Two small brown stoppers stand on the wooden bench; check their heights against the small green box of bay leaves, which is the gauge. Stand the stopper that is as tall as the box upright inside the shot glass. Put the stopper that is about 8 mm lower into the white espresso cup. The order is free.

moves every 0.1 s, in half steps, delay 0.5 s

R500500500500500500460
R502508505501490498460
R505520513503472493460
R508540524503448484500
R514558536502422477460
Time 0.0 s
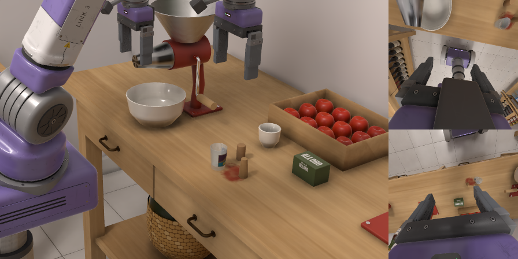C527 R523624556500600500445500583094e466550510 L467645624500600500555500417094e401551613

R517570544499406471468
R517574548496400467500
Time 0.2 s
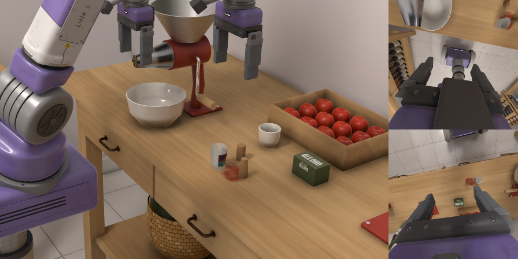C527 R524624557501600500442500582094e467550510 L467644624500600500555500417094e401551613

R516574550490400464500
R515574547485400462500
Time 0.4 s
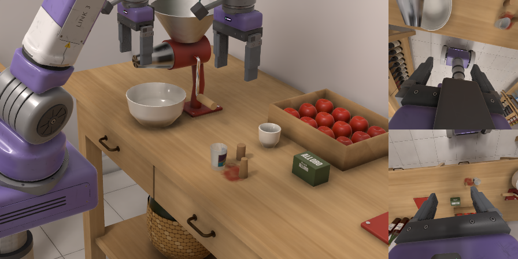C527 R524628559506600502428503570065e467550510 L467644624500600500555500417094e401551613

R515574547480402459500
R515572547475404459500
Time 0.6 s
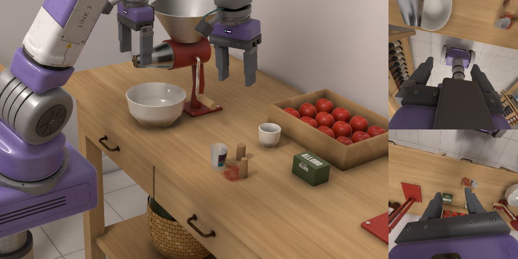C527 R526636564515599506409512540047e468551511 L467644624500600500555500417094e401551613

R510560538477422465500
R508542526482448473500
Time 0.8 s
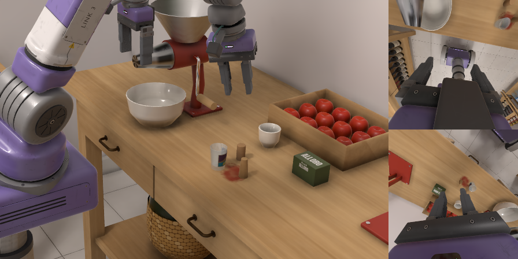C527 R528645569525596510403525503033e470552514 L467644624500600500555500417094e401551613

R507530517485464480500
R508526515487468481500
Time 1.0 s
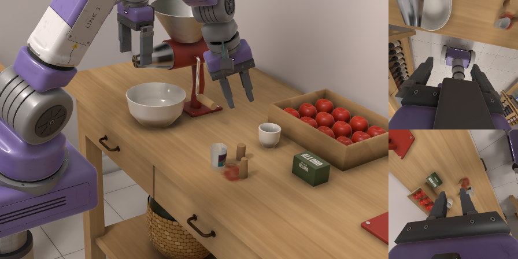C527 R530653574535593514414538466033e472554518 L467644624500600500555500417094e401551613

R506526514486468482500
R504530515484466481500e499516539
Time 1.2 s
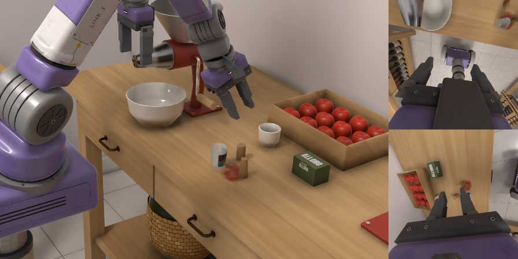C527 R531660579542589518435544438033e473556525 L467645624500600500555500417094e401551613

R507538517478460476500e534528512
R512542521474452470500e552538503
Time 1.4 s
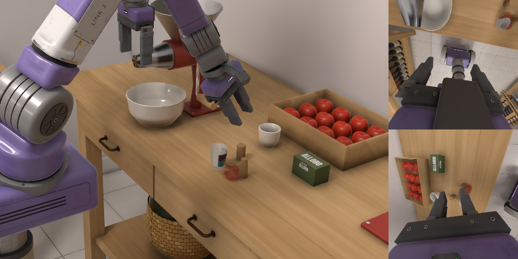C527 R532663581546586519448544427033e472557531 L467644624500600500555500417094e401551613

R515546525474448467500
R514554527465442461500
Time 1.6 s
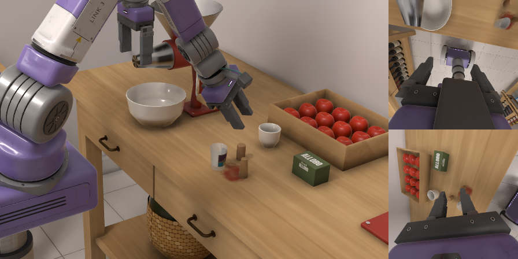C527 R532666582550584521460543419033e470558537 L467644624500600500555500417094e401551613

R515560525459440456500
R512554521466452464500
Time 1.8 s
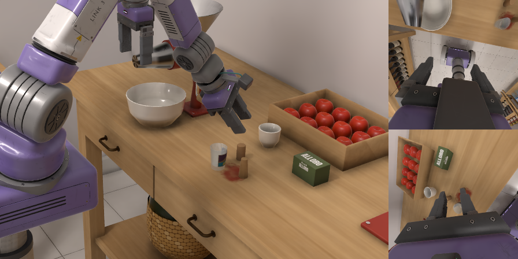C527 R533671584553582522477539411033e473561539 L467644624500600500555500417094e401551613

R512546512477470478500
R508532506490484489500
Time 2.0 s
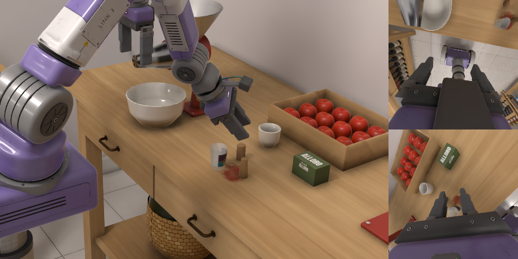C527 R534676586559577524499531405033e478566541 L467644624500600500555500417094e401551613

R504520502
R500510500500500500500
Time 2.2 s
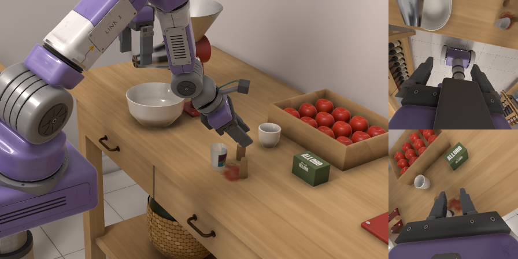C527 R536683589565571527525514404033e481573547 L467644624500600500555500417094e401551613

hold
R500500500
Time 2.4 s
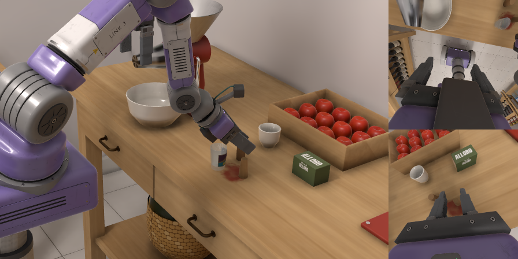C527 R537688591568568529537502407033e483578551 L467645624500600500555500417094e401551613

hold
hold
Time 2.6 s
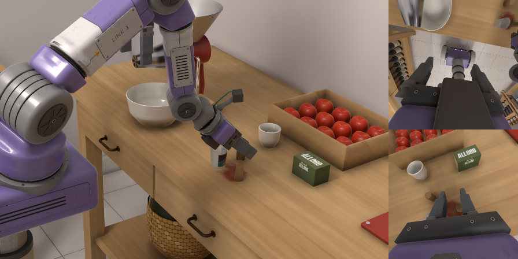C527 R538690591568567530540500408033e484581552 L467644624500600500555500417094e401551613

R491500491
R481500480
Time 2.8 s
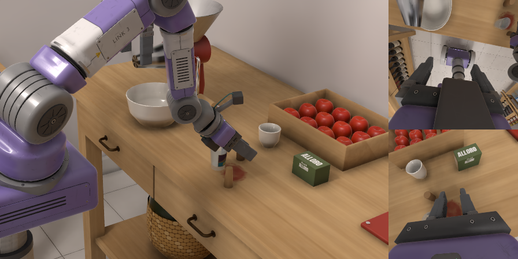C527 R538691591568567530540500408033e484581552 L467644624500600500555500417094e401551613

R468498465500502500500
R458500453500504500500
R463500458
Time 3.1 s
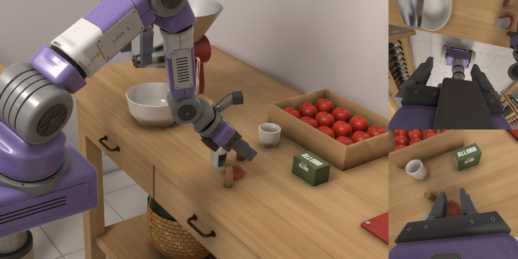C527 R538691591568567530539500408033e484581552 L467644624500600500555500417094e401551613

R472500471
R487500485
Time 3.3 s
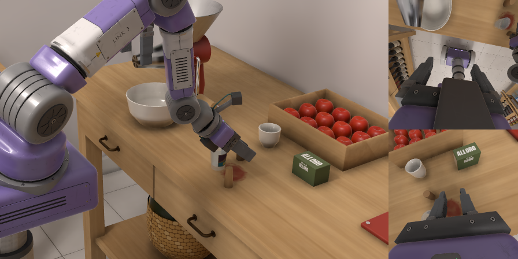C527 R536691589568567530540500408033e484580551 L467645624500600500555500417094e401551613

hold
R500502500
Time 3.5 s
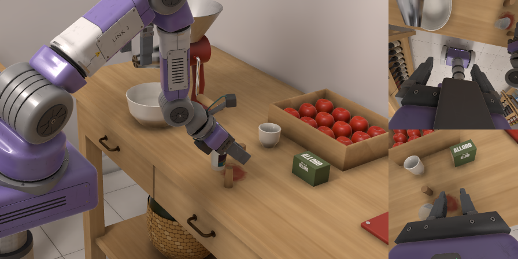C527 R531690584569567529538500408033e484579550 L467645624500600500555500417094e401551613

hold
hold
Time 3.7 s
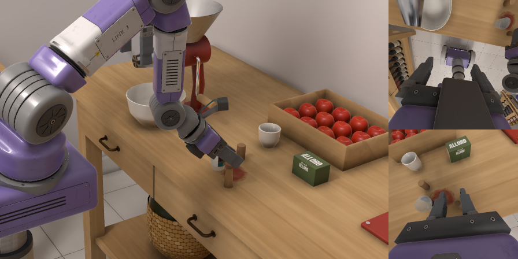C527 R528690581569567528538500407033e484578549 L467644624500600500555500417094e401551613

hold
R500504500
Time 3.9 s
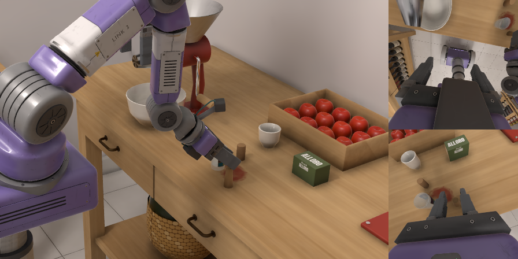C527 R528690580569567528538500407033e485578548 L467645624500600500555500417094e401551613

R501510498
R503514499
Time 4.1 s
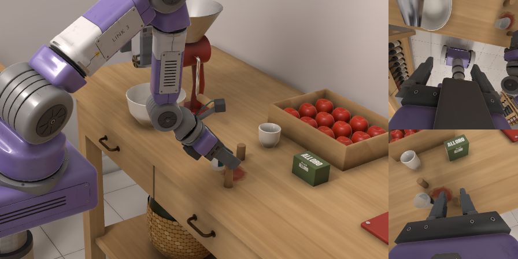C527 R527691580569567528538500407033e485578549 L467645624500600500555500417094e401551613

R503512499
R501508498
hold
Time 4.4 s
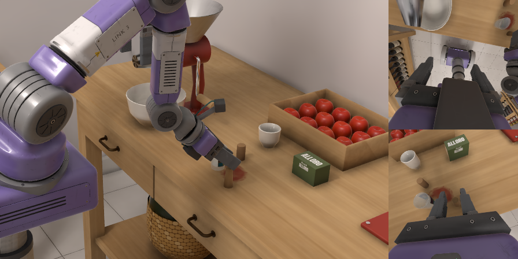C527 R527691580569567528538500407033e485578549 L467644624500600500555500417094e401551613

hold
R502498501500500500479
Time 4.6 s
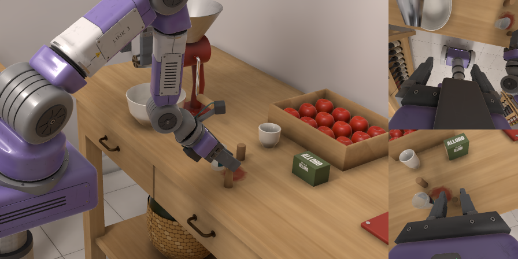C527 R528692580569567528538500407033e485580549 L467644624500600500555500417094e401551613

hold
R500500500
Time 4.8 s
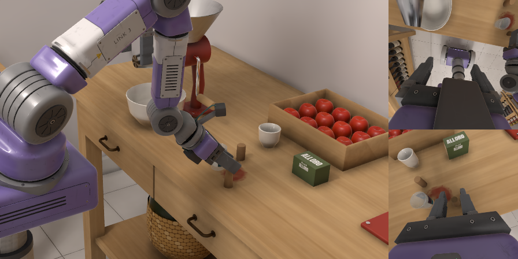C527 R528693580569567528538500408033e486580549 L467645624500600500555500417094e401551613

hold
hold
hold
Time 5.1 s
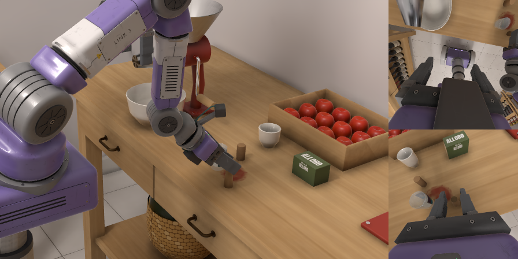C527 R528693580569567528538500407033e486580549 L467644624500600500555500417094e401551613

R500498500
R500490500
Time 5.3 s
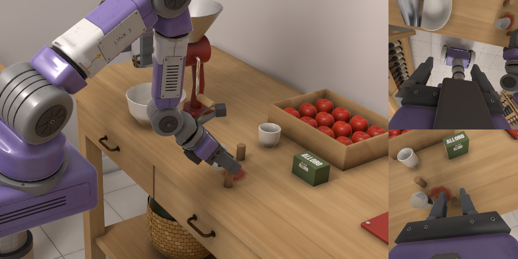C527 R528693580569567528538500408033e486580549 L467645624500600500555500417094e401551613

R500478500500502500497
R500456500e475460488
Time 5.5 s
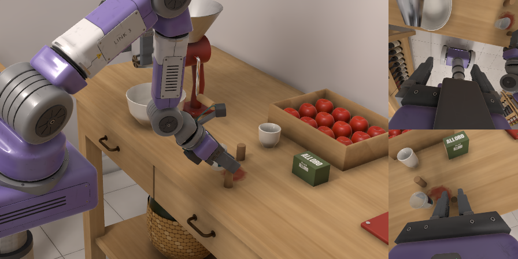C527 R528693580569567528538500407015e486580549 L467645624500600500555500417094e401551613

R500436500e465444476
R498430499
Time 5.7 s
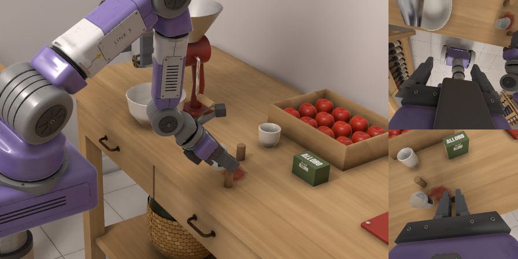C527 R528693580569567528538500408015e486580549 L467645624500600500555500417094e401551613

R500432500
R501450498
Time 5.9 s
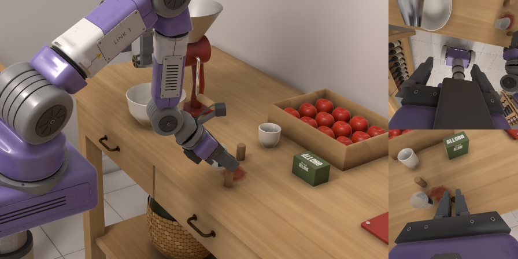C527 R528692580569567528538500407015e485578548 L467645624500600500555500417094e401551613

R501470498
R500486500
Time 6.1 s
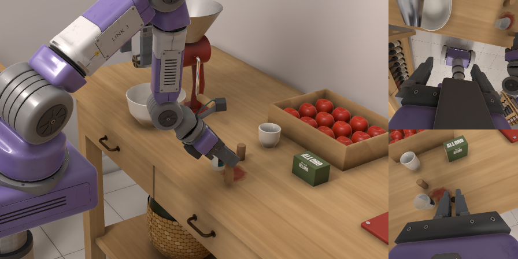C527 R528686580569567528537500407015e481572546 L467645624500600500555500417094e401551613

hold
hold
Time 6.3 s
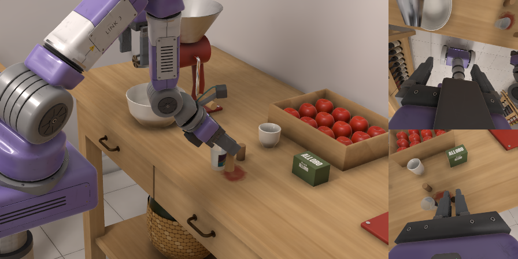C527 R528678580569567528537500407015e477566542 L467645624500600500555500417094e401551613

hold
R498500514500498500500
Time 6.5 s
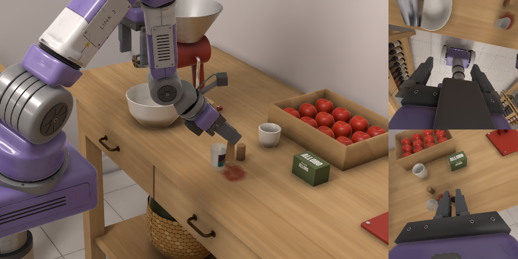C527 R528673579569567528537500407015e475563540 L467644624500600500555500417094e401551613

R492500536500494500500
R482500565500486500500
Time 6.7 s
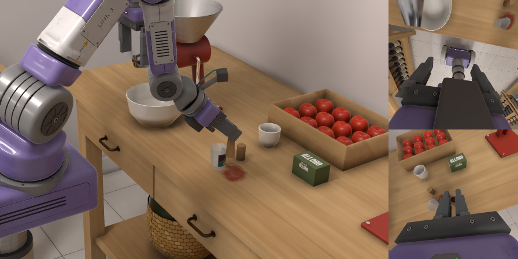C527 R528672580569567528537500407015e475563539 L467645624500600500555500417094e401551613

R476502586500482500500
R477512584500482500500
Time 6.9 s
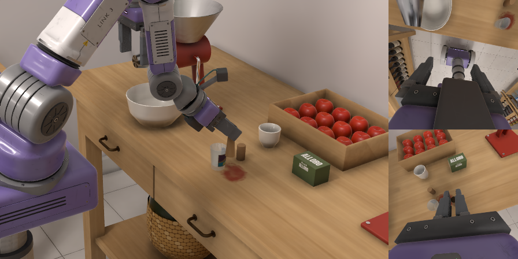C527 R528672580569567528537500407015e475563539 L467645624500600500555500417094e401551613

R483522567500486500500
R491540538500492500500e506534538
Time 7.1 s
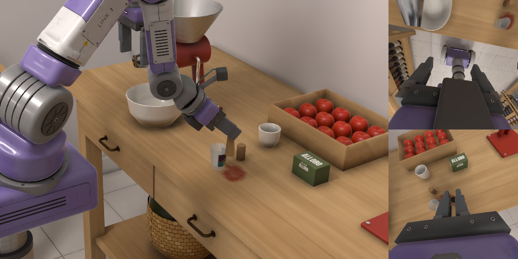C527 R527672583568567529539500408015e474563541 L467644624500600500555500417094e401551613

R497554512
R500554500
